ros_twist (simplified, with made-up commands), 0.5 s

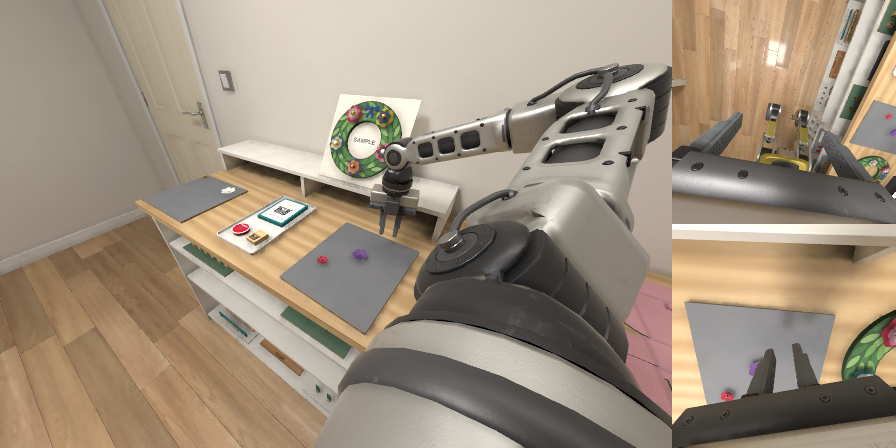R 250 -565 75, 1 0 -100, -96 -26 -1, 24. L 389 106 395, 0 0 -100, 0 -100 0, 110. Base. Head -56 35. Camera 89 -73 445, 46 -68 -57, -83 -56 0

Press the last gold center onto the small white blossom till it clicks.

right_twist: {linear: {x: 0.000, y: 0.000, z: 0.000}, angular: {x: 0.00, y: 0.00, z: 0.00}}
right_gripper: {position: 0.024}
left_twist: {linear: {x: 0.000, y: 0.000, z: 0.000}, angular: {x: 0.00, y: 0.00, z: 0.00}}
left_gripper: {position: 0.110}
cmd_vel: {linear: {x: 0.229, y: 0.000}, angular: {z: 0.000}}
head: {pan: 0.00, tilt: 0.00}
